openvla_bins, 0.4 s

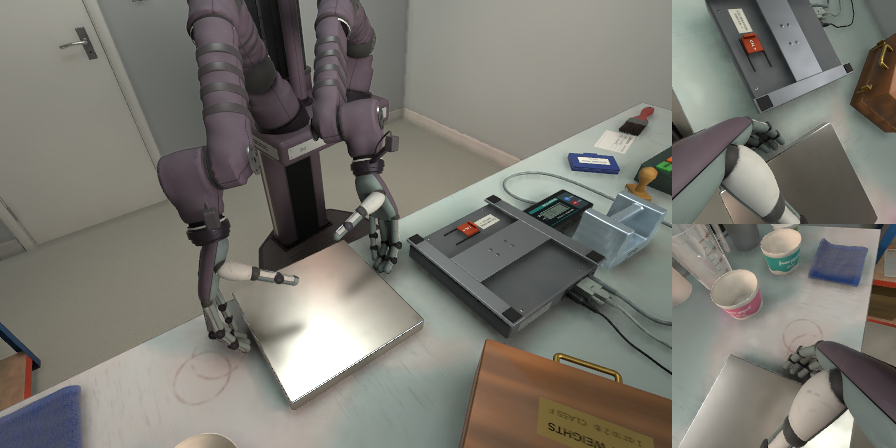R -112 145 612, 75 58 32, -61 80 -1, 114, tips 15 -25 137, 21 109 140, 4 109 140, -13 110 136, -28 111 118. L 50 51 690, -39 88 -28, -71 -48 -52, 114, tips 15 25 137, 21 -109 140, 4 -109 140, -12 -110 136, -28 -111 118. Camera 551, -7 -77 -63

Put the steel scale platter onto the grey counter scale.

131 131 121 131 130 126 255 128 128 128 128 128 128 128 128 128 128 128 128 128 128 128 132 133 121 129 122 122 255 128 128 128 128 128 128 128 128 128 128 128 128 128 128 128
